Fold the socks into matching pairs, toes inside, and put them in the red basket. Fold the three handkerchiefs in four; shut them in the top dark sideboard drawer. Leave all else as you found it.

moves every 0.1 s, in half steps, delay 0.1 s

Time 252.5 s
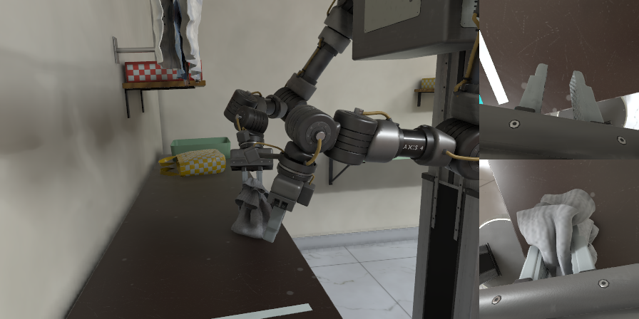C512 R507573451498587450400500505024e542519537 L513574398468594511530500595028e607535404

R500500500500500500497
hold
R500500500500500500497
hold
hold
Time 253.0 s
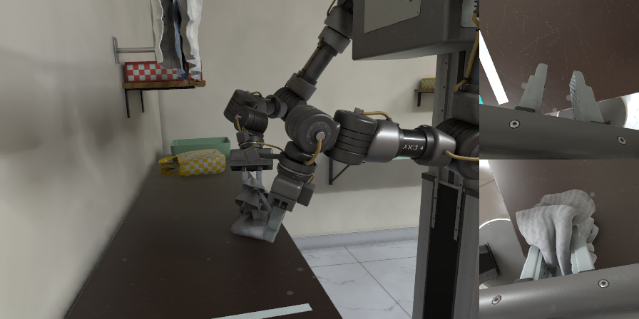C512 R507573451498587450400500505019e542519537 L513574398468594511530500595028e607535404

R500500500500500500497
hold
R500500500500500500497
hold
hold
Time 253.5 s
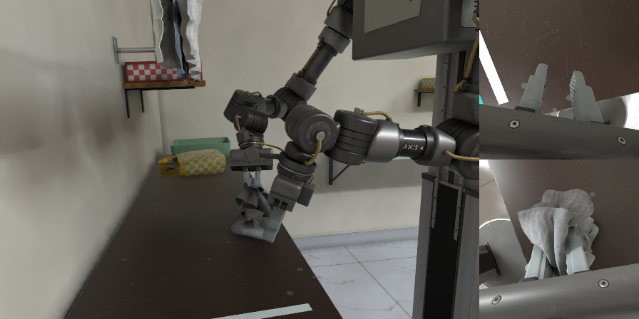C512 R507574451498587450400500505014e542519537 L513574398468594511530500595028e607535404

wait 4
R498504500
R496512499
R492520499
R490526498
R490528498
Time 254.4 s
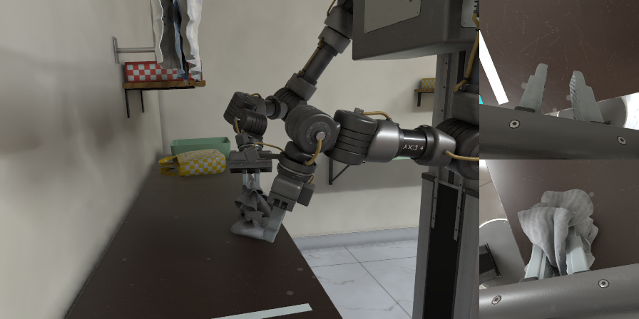C512 R506576451498587450400500505014e542519536 L513574398468594511530500595028e607535404

R492530499
R492530499
R492530499
R492528499
R494528499
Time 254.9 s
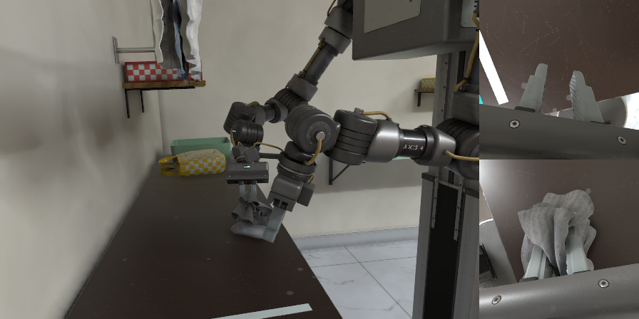C512 R503584451498587450400500505014e542520534 L513574398468594511530500595028e607535404

R494530499
R496530499
R496524499
R498518500
R498510500
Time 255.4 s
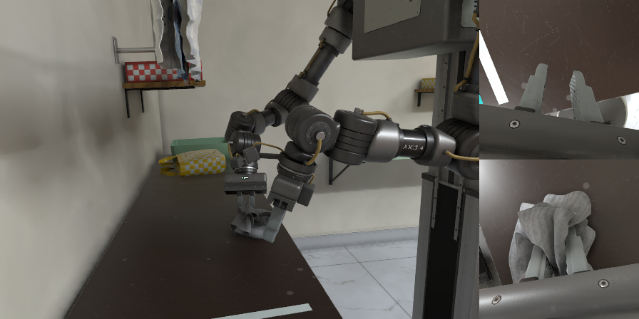C512 R502591450498587450400500505014e543521532 L513574398468594511530500595028e607535404

hold
R500502500
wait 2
R500502500500500500540
R500502500500500500540
R500502500500500500540
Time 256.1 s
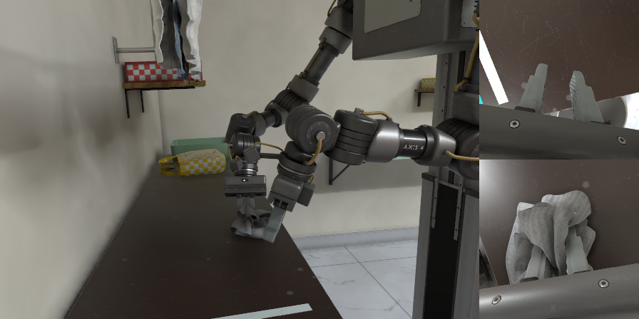C512 R502591450498586450400500505027e543521532 L513574398468594511530500595028e607535404

R500502500502500500533
hold
hold
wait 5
R502502500500500500540
R502502500500500500540
